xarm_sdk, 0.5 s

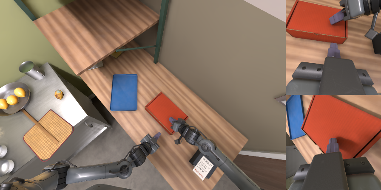R 388 -160 95, 51 42 -75, 16 -90 -40, 0. L 271 -80 130, 62 -51 -60, -63 -77 0, 0. Base. Camera 215 9 929, 36 6 -93, 16 -99 0
right.set_servo_cartesian([387.7, -159.8, 95.4, -152.2, -31.6, -5.5])
right.set_gripper_position(0)
left.set_servo_cartesian([270.6, -80.1, 130.2, 180.0, -52.8, -39.4])
left.set_gripper_position(0)
base.move(0.0, 0.0, 0.0)

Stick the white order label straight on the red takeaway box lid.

right.set_servo_cartesian([388.3, -160.5, 128.0, -152.3, -31.6, -5.5])
right.set_gripper_position(1)
left.set_servo_cartesian([270.5, -80.6, 130.4, 179.9, -52.8, -39.4])
